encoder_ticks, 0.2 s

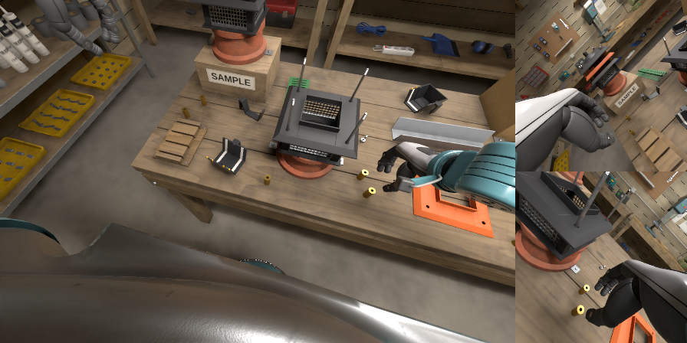R joints 73 63 -76 138 40 -79 72, 443 -216 106, -3 0 -100, 100 7 -3, 36, tips 15 21 124, 24 72 125, 6 72 125. L joints 9 85 34 128 83 -82 32, 440 378 321, 10 -1 -99, -99 9 -10, 21, tips 15 -29 125, 24 -65 126, 7 -65 125. Torso joints 220. Base. Camera 167 17 514, 45 13 -88, 27 -96 0
2884,2764,1179,3614,2502,1150,2863,36,15,21,124,24,72,125,6,72,125,2155,3015,2439,3508,2995,1121,2407,21,15,-29,125,24,-65,126,7,-65,125,220,0,0,2048

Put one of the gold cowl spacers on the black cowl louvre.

2884,2775,1142,3612,2474,1175,2875,37,15,21,125,24,73,126,6,72,126,2157,3016,2441,3508,2997,1118,2407,22,15,-29,125,24,-65,126,7,-65,125,219,0,0,2048
